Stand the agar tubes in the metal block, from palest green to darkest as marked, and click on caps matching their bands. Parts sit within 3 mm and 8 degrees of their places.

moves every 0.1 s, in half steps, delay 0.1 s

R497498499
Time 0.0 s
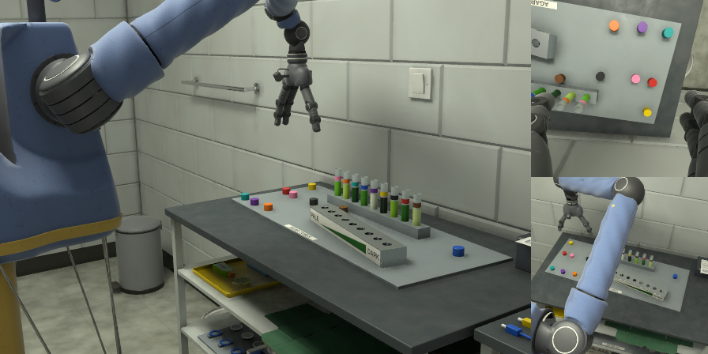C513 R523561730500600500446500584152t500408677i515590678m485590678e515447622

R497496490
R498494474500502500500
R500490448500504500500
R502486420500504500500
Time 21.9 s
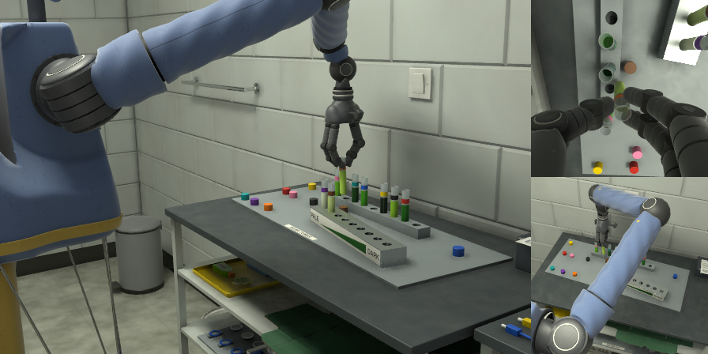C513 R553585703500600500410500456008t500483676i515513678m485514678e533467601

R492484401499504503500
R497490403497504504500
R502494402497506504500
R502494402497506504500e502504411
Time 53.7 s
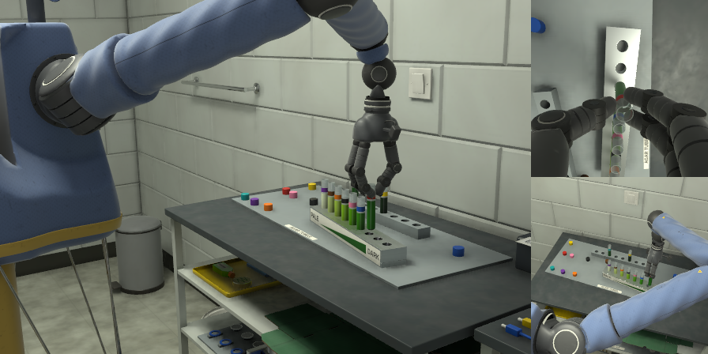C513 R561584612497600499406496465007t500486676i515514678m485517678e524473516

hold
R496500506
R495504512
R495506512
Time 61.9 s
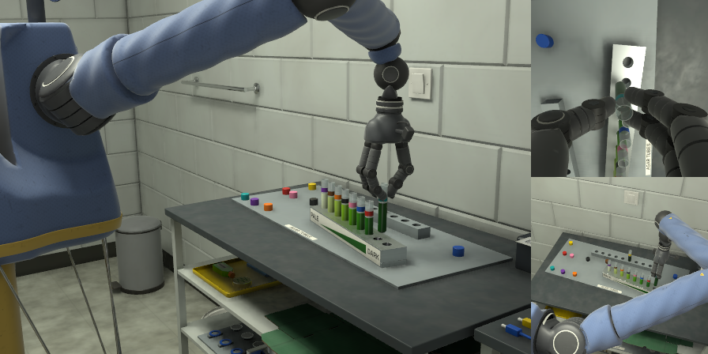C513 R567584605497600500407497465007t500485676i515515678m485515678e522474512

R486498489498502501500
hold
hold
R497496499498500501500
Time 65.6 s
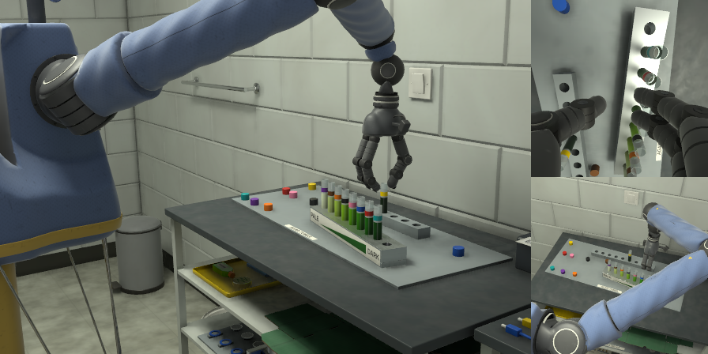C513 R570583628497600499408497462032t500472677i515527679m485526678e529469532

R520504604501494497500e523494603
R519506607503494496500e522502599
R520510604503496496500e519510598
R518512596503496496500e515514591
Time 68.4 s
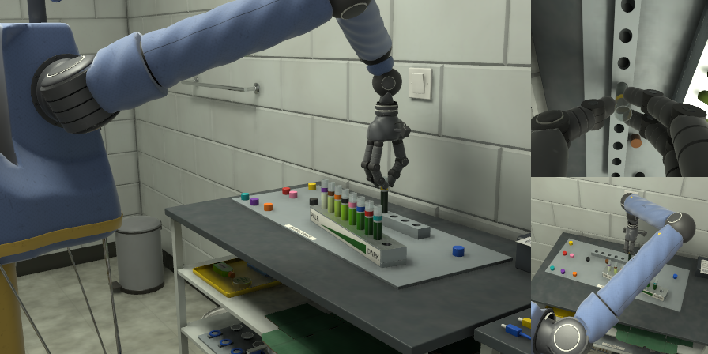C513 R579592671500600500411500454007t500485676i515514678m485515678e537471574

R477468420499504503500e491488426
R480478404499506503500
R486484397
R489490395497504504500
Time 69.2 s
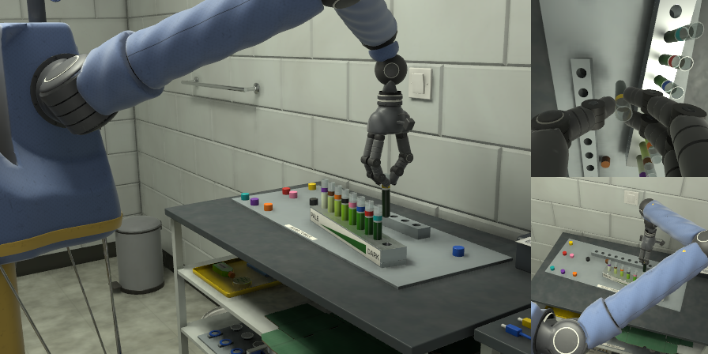C513 R574583632499600500409499459007t500485676i515514678m485515678e530468536

R491498395497504504500
R489498395497506504500
R487498401e470524419
R484500412498504501500e470522428
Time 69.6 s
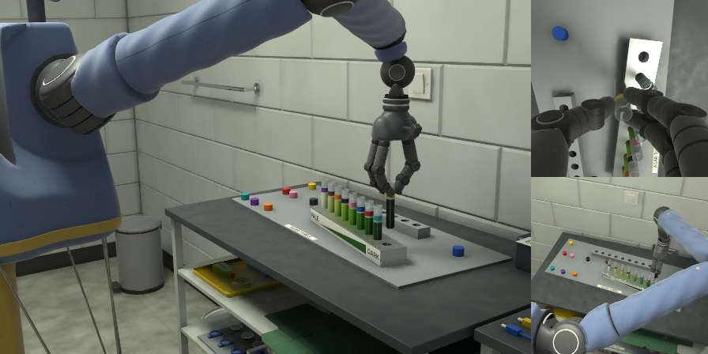C513 R572583609497600500407497463007t500485676i515514678m485515678e524473516

R481500433498504501500
R482500455496504502500
R485500476
hold
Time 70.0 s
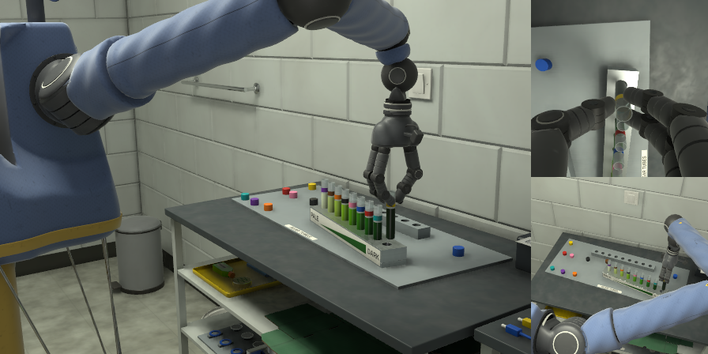C513 R569584593497600499406497465007t500485676i515514678m485515678e518477502

hold
hold
hold
R496500509
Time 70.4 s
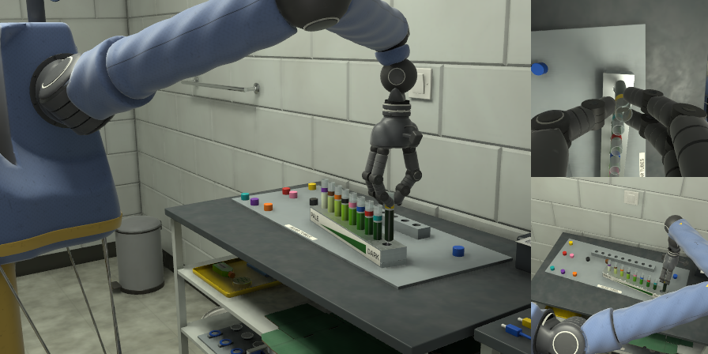C513 R569584592496600498406496466007t500485676i515514678m485515678e518478502

R493504517
R492506515
R496506509
R497506504
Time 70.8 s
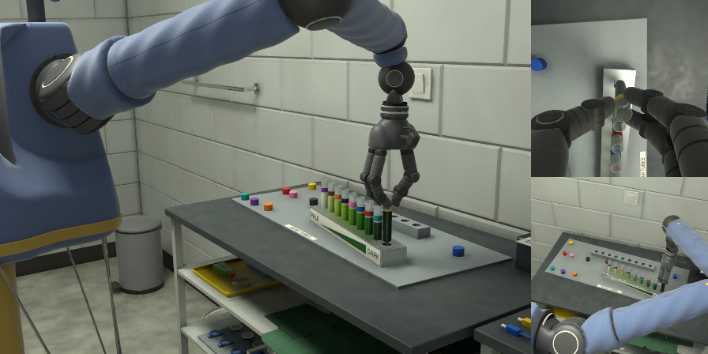C513 R568585595496600498406496466007t500485676i515514678m485515678e519477504

R496506502
R496508500
R497510499
R498520501
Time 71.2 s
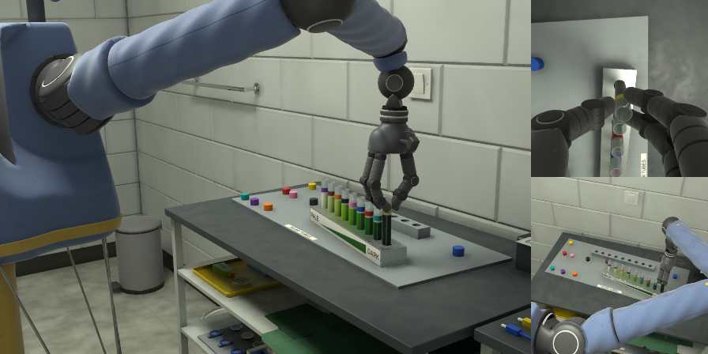C513 R568588595496600498406496466007t500485676i515514678m485515678e519478504

R498528501e505512502
R497528499i500494498m500492497e504510500
R496520500
R496508502
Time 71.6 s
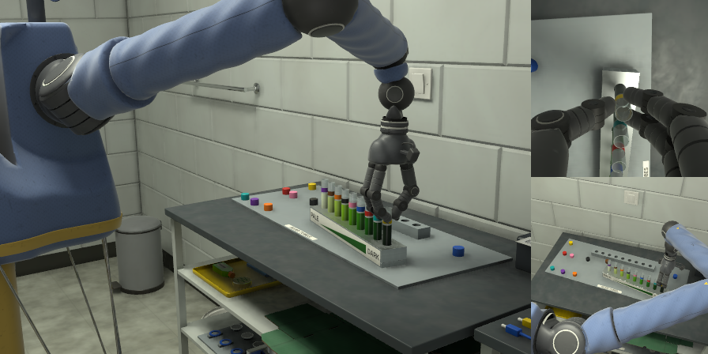C513 R568594595496600498406496466007t500485676i515514678m485515678e520480505

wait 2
Rt500506498i500496499m500494498
R497496499t500502499i500499499m500498499
Rt500499500i500501500m500501500
R496494502t500498500i500502500m500502500
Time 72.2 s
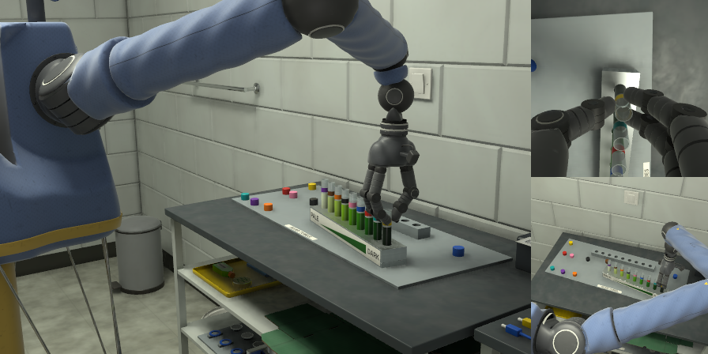C513 R568594595496600498406496466008t500484676i515514678m485515678e521480504

R496488502t500497500i500503500m500503500
R498480501t500496500i500504500m500504500
R498466501t500488500i500513500m500512500
R494452505t500486500i500514500m500513500
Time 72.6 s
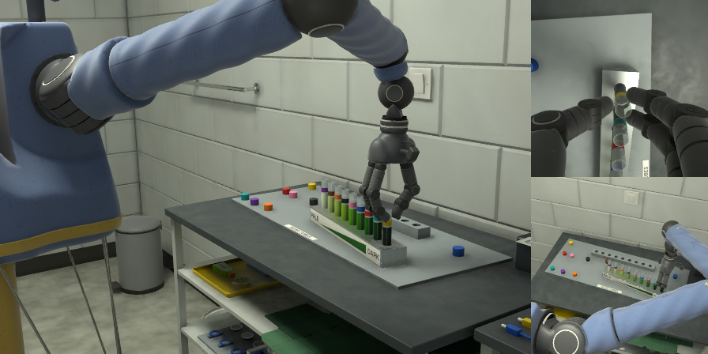C513 R568592595496600498406496466016t500480676i515518678m485519678e520480504

R481450528e499480512
R465454554500498500500e507470530
R452462577500496500500e512466546
R443470590e518468556
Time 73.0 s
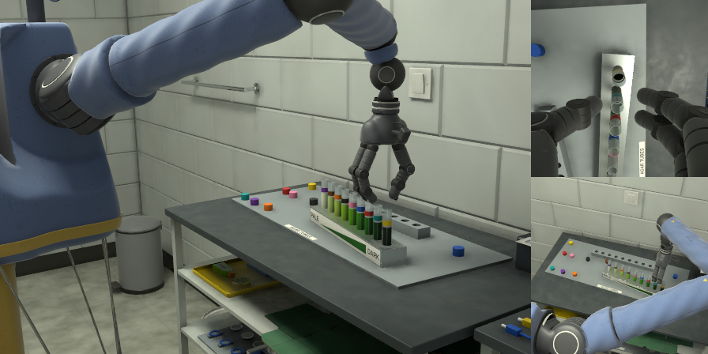C513 R563582603497600499406496465041t500467676i515531678m485531678e520475507

R440484594500498500500e520472562
R438492595502498499500
R439496596502496499500
R439498596e523484576
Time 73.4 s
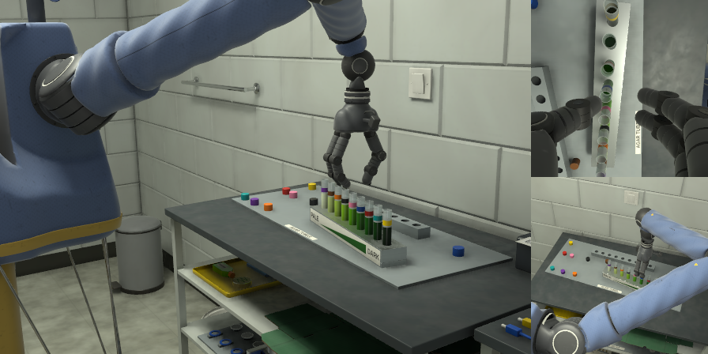C513 R550579624498600499407497463042t500467676i515531678m485531678e524467521

R439498596e520482579
R437498597502498499500e519484580
R439498596502496499500e518488583
R439500596e517490586
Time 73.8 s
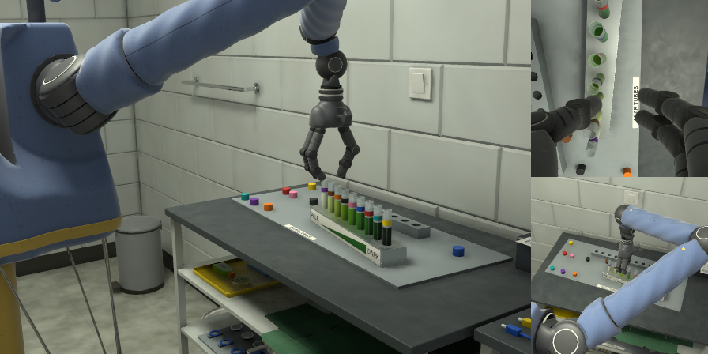C513 R537579645499600498408498461042t500467676i515531678m485531678e528462540

R439508596503498501500e515496587
R440514594503496501500e515502591
R440522594e514508594
R444528592502498499500e513514595
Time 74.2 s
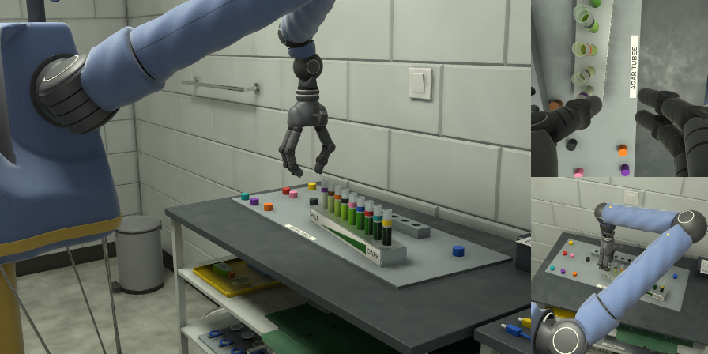C513 R524582665498600499409498459042t500467676i515531678m485531678e531459561

R443534590502498499500e510518598
R443534590502498499500e507520597
R443534590502496499500e503522597
R441536591e498526602
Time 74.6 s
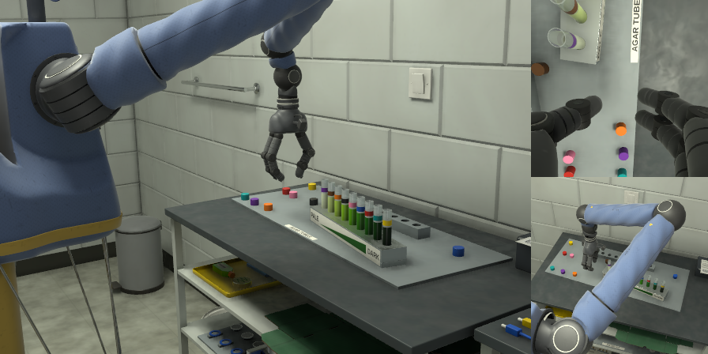C513 R512590685499600498409499458042t500467676i515531678m485531678e533461585

R442534593502498499500e495526599
R442534593504498498500e490528599
R443534590504498498500e486530599
R444534587502496499500e482530597
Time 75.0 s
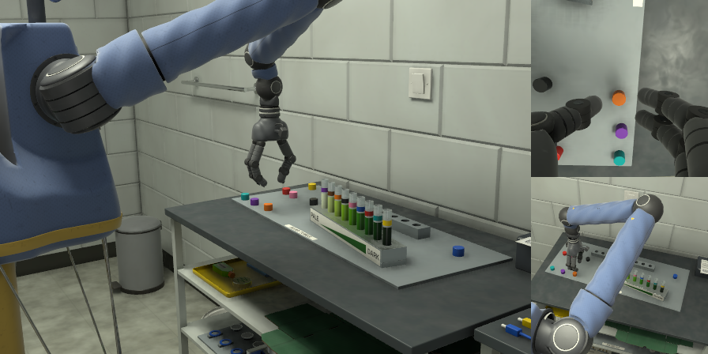C513 R500598706500600499410499456042t500467676i515531678m485531678e530466609

R447536581e481532591
R454534573502498499500e483532576
R467530550504498498500e489530553
R482524527e495524530
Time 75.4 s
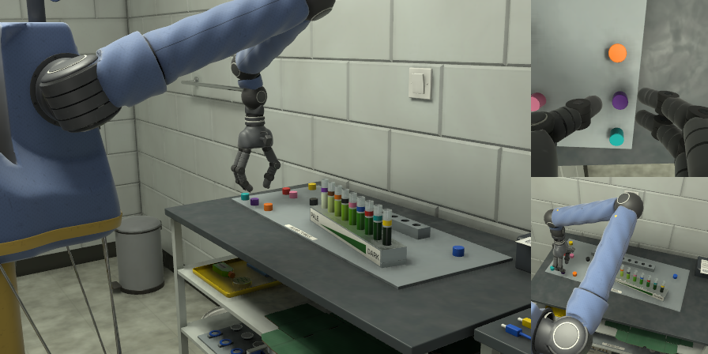C513 R489606722500600499411499454042t500467676i515531678m485531678e525472630

R492512511
hold
R497498499
hold
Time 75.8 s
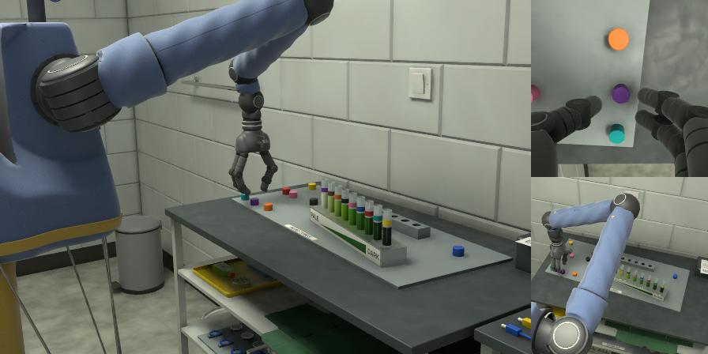C513 R488609725500600500411500454042t500467676i515531678m485531678e524475634

hold
hold
R500510500t500505500i500495500m500495500
R504524498
R502528499i500495500m500495500
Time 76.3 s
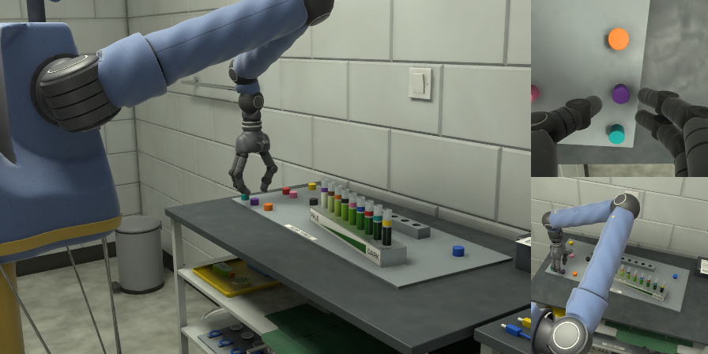C513 R488610725500600500411500454040t500468676i515530678m485531678e525475634

R500526500t500504500i500495500m500495500
R497520499t500504500i500495500m500495500
R497512499t500504500i500495500m500495500
R498504501t500504500i500495500m500495500
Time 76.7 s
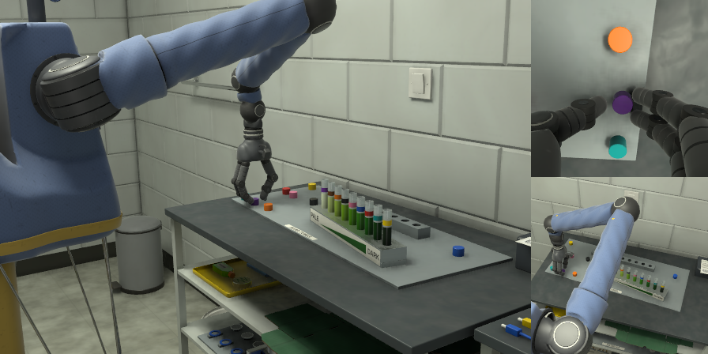C513 R489616724500600500411500454028t500474676i515524678m485524678e526480635

R498502501t500504500i500495500m500495500
Rt500504500i500495500m500495500
Rt500504500i500495500m500495500
Rt500503499i500497499m500497499
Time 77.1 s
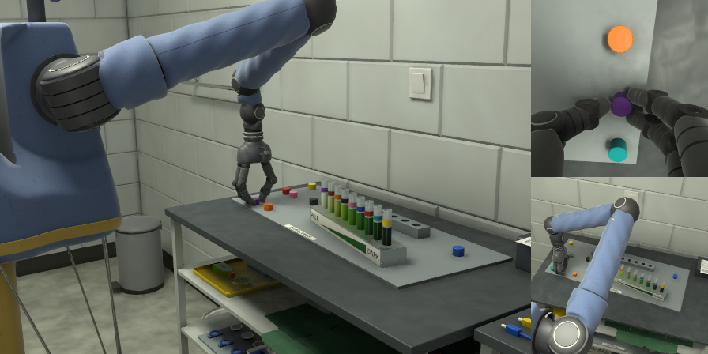C513 R489617724500600500411500454018t500478676i515519678m485519678e526481635

Rt500511495i500492496m500492496
R498490501t500518492i500486494m500486494
R498480501t500520491i500485494m500485494
R496464500i500485494
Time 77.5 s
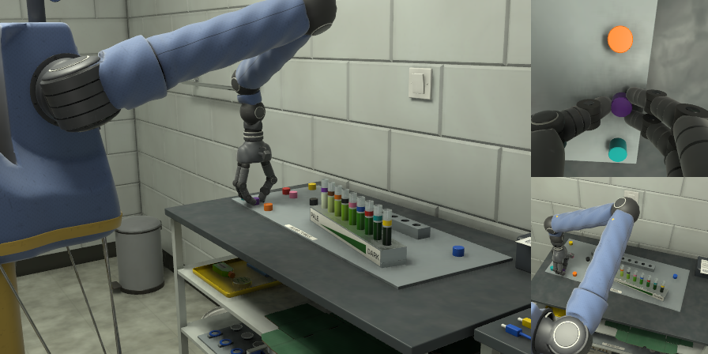C513 R489616724500600500411500454014t500480676i515517677m485517677e526480635

R498450496e494468488
R514446484
R532446466498504501500
R548452449
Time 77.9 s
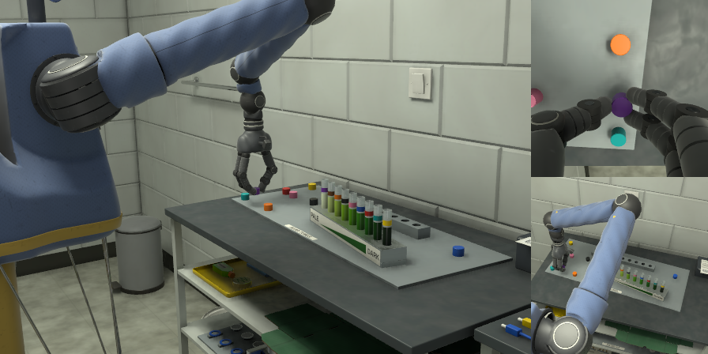C513 R490607723501600501411501454014t500481675i515517677m485517677e525473630

R558454439500504500500
R563456434500504500500e519472414
R564456431498506501500e513472417
R562454432e512478418
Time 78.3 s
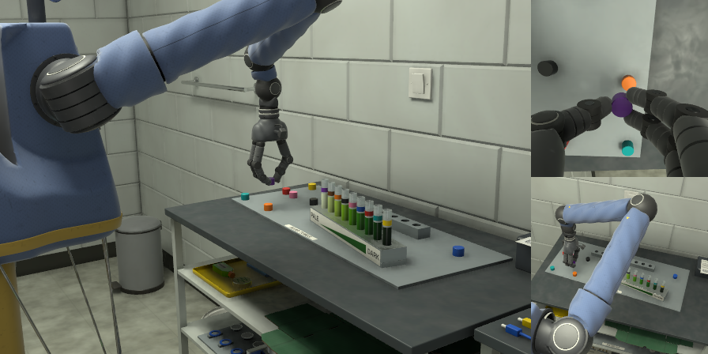C513 R503597710500600501410501457014t500481675i515517677m485517677e530467613

R563456434499504498500e511482416
R563458434499506498500e507482418
R565458433e504484419
R565462433498504501500e503488422
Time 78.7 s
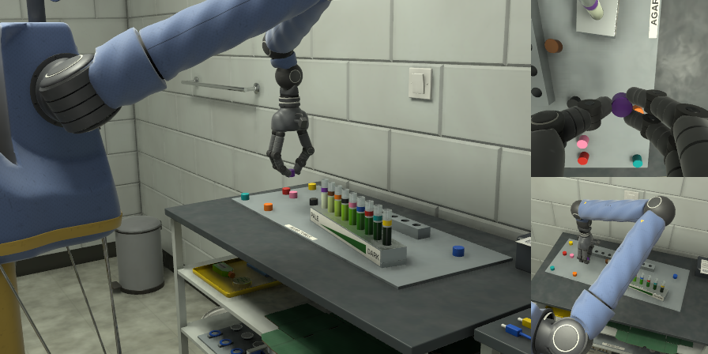C513 R518588695500600501408501461014t500481675i515517677m485517677e532462593

R565468433498506501500e502492425
R559478436497506499500
R554486443499504498500
R538494460499504498500
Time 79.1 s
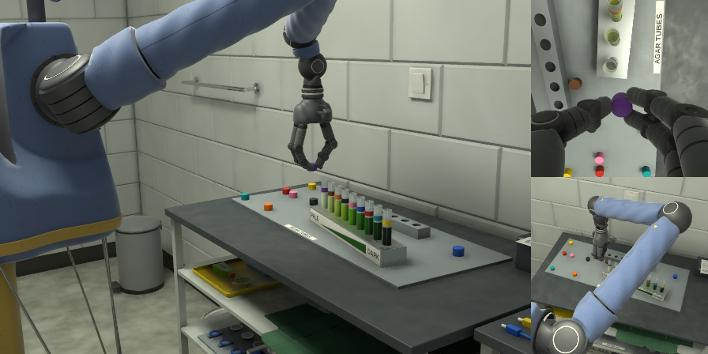C513 R532582680500600500407500464014t500481675i515517677m485517677e532460576

R523498475
R508498489
hold
hold
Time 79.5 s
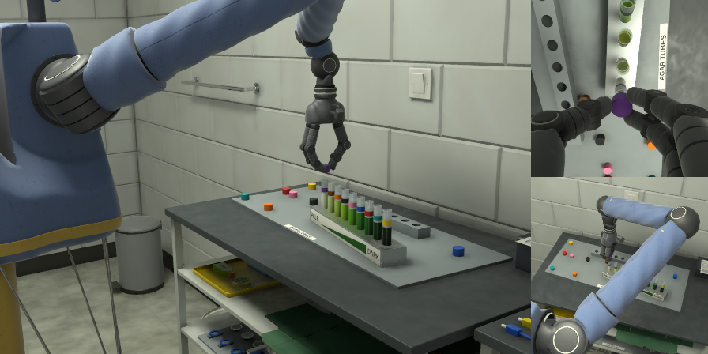C513 R539581674500600500406500466014t500481675i515517677m485517677e532461570

R496508502
R496518502
R498522501e505512506
R497520499
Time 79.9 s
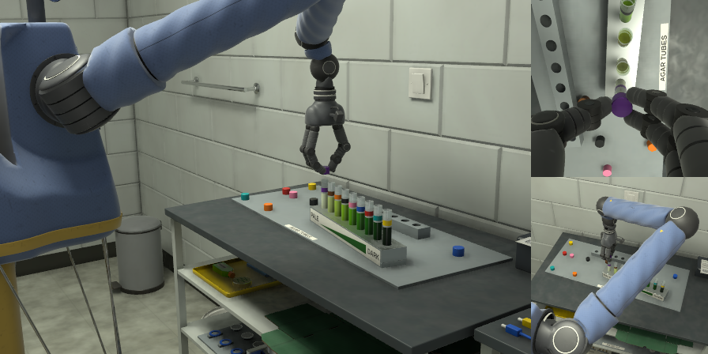C513 R539583674500600500406500466014t500481675i515517677m485517677e533462570

R496516500
R496514502
R496508502
hold
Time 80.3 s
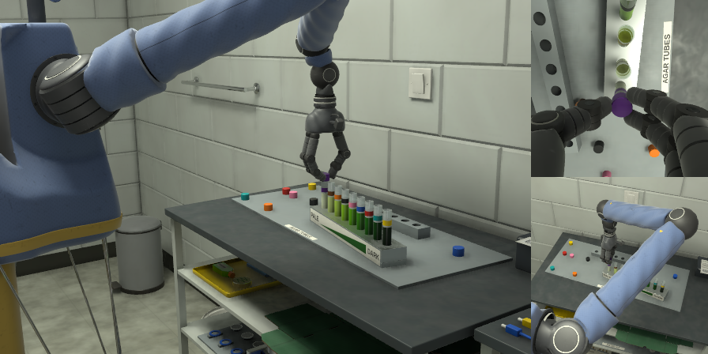C513 R539588674500600500406500466014t500481675i515517677m485517677e534464571

hold
hold
R498510501
R498522501
R497524499
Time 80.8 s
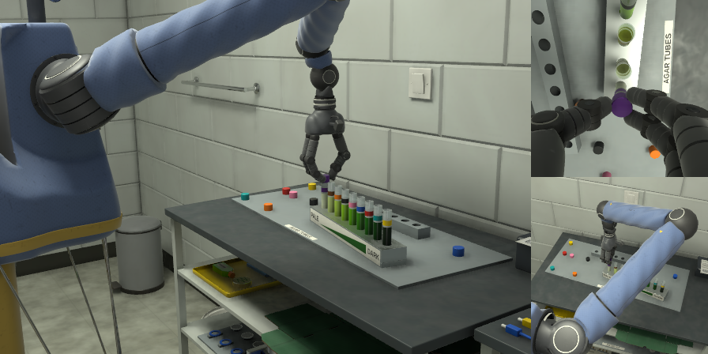C513 R539589674500600500406500466014t500481675i515517677m485517677e534464572

R497518499
R497518499
R497516499
hold
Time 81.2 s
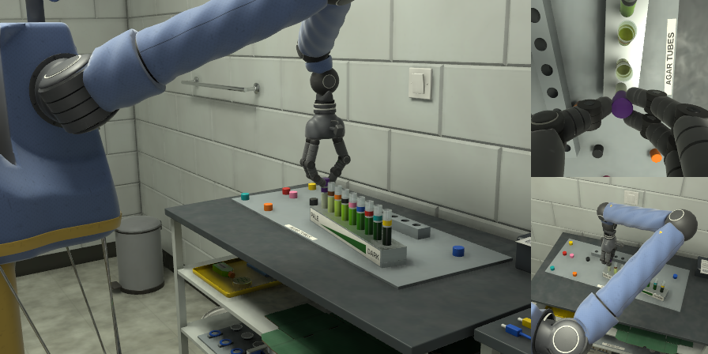C513 R539592674500600500406501466013t500481675i515517677m485516677e535466572

hold
hold
R497504499t500514495i500488496m500491497
R497500499t500505498i500496499m500497499
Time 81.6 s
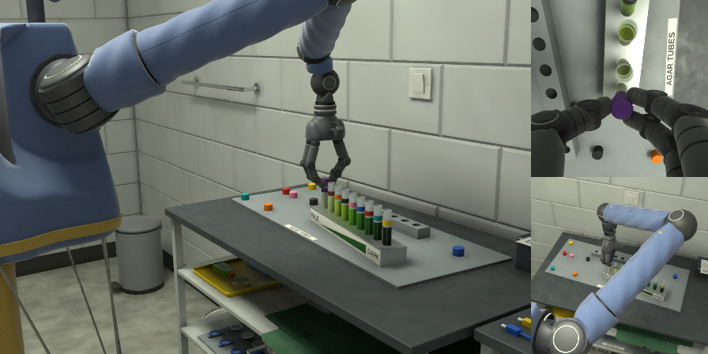C513 R539593674500600500406500466012t500481675i515517677m485515676e535467572

R497496499t500499500i500501500m500501500
R497494499t500498500i500502500m500502500
R496492500t500497500i500503500m500503500
R496486500t500496500i500503500m500504500
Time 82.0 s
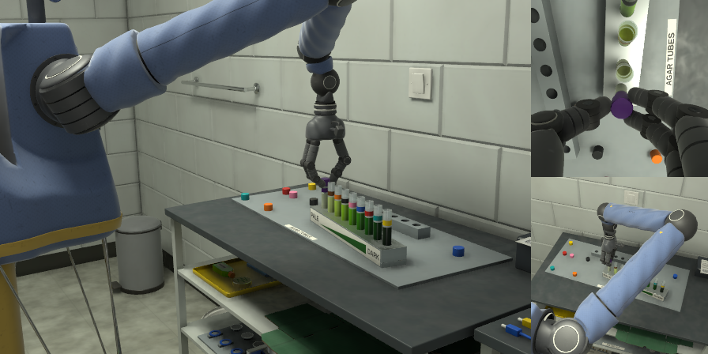C513 R539592674500600500406500466016t500479675i515520677m485516677e535466572

R496470500t500488500i500511500m500514501e494484496
R498458501500502500500t500490501e491478496
R504462512500516500500m500510501
R511472521500532500500i500503501
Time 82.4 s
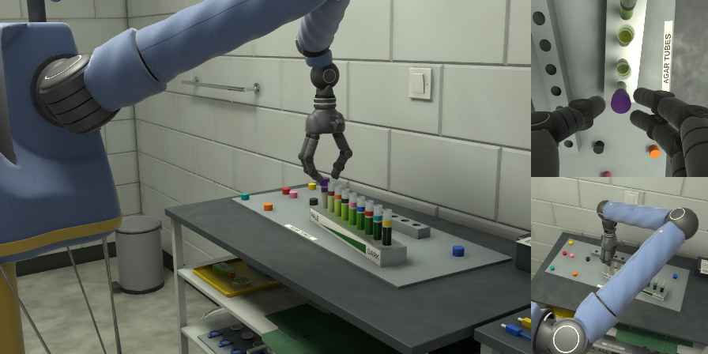C513 R539587674500600500406500466036t500469676i515528677m485527677e533463571

R518478531500538500500
R523484536500538500500
R524504537500538500500
R521526536499536498500e510526542
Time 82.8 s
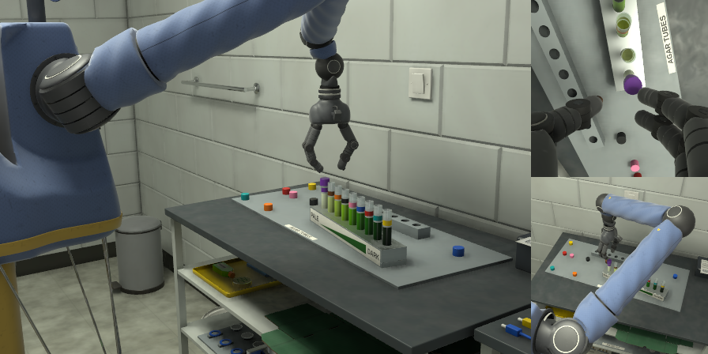C513 R543582680500600500400500492041t500467676i515531678m485531678e534463575

R520536535499536498500e511530539
R519538533502538499500e513536534
R518540531502538499500
R516542528499538498500
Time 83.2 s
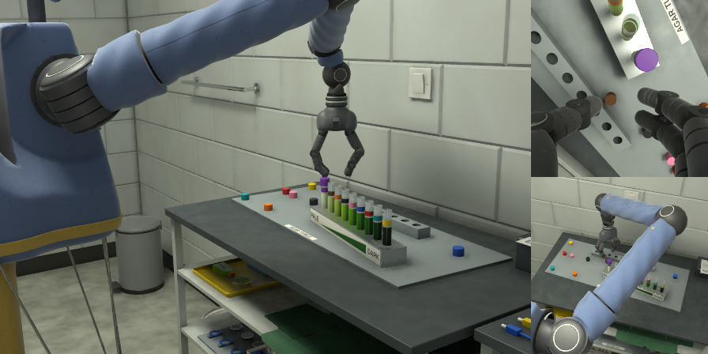C513 R548590688500600500402500520041t500467676i515531678m485531678e536469584

R513544525499538498500
R512544523502536499500
R508540516502536499500
R505534509501536497500
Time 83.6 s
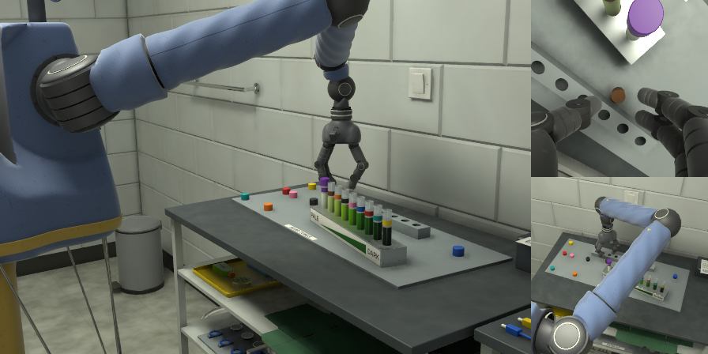C513 R552600693500600500412500548041t500467676i515531678m485531678e538478591

R501530506501538497500e508530507
R500522504502536499500
R499514503500530500500
R498508501500522500500
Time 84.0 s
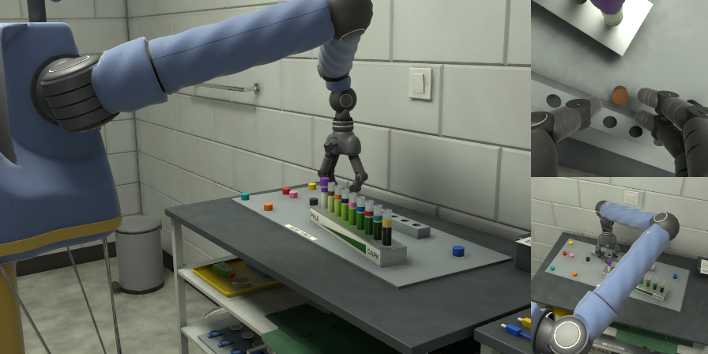C513 R553607695500600500429500570041t500467676i515531678m485531678e540484593

R496502502
hold
hold
R497512499t500504500i500495499m500497500
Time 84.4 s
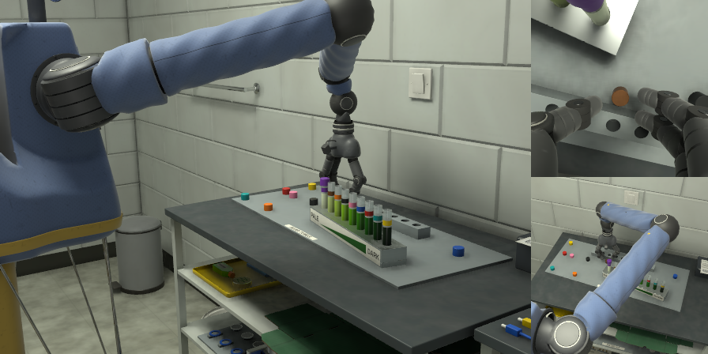C513 R553608695500600500436500577041t500467676i515531678m485531678e541486593

R498526496m500496500
R499532498t500504500i500495500m500496500
R500526500t500504500i500496500m500496500
R497518499t500504500i500496500m500496500
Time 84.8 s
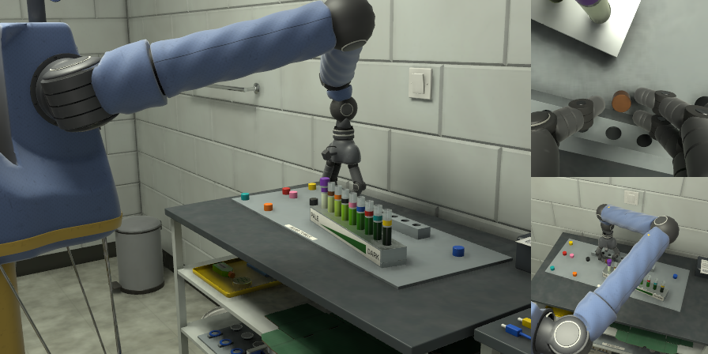C513 R553613695500600500436500577034t500471676i515527678m485528678e541489593

R497512499t500504500i500495500m500496500
R498506501t500504500i500496500m500496500
Rt500504500i500496500m500496500
Rt500504500i500496500m500496500
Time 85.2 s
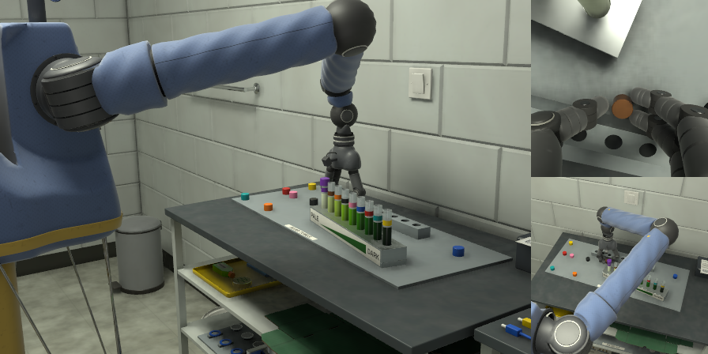C513 R553617694500600500436500577024t500476676i515522678m485523678e542491593

Rt500504500i500496500m500496500
Rt500504500i500496500m500496500
Rt500499500i500496500m500501500
R496490500t500501500i500499500m500499500e498492501
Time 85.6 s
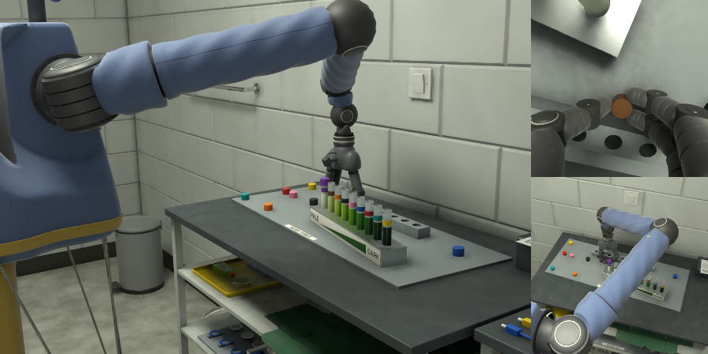C513 R553617695500600500436500577017t500479677i515518678m485520678e542491593

R496478500t500508497i500495498m500493498
R498462501t500517494i500490496m500487496
R497452499
R495450496500486500500i500490496
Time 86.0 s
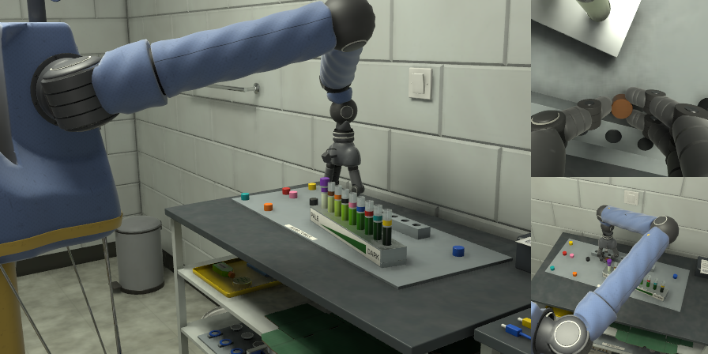C513 R553613695500600500436500577014t500481676i515516678m485519678e541488593

R493452490500470500500m500487495
R491450482500462500500t500514494i500489496m500486495
R490444476499462498500t500516493i500488495m500485494e489458479
R485442472498462501500t500518492i500486495m500483494e487456475
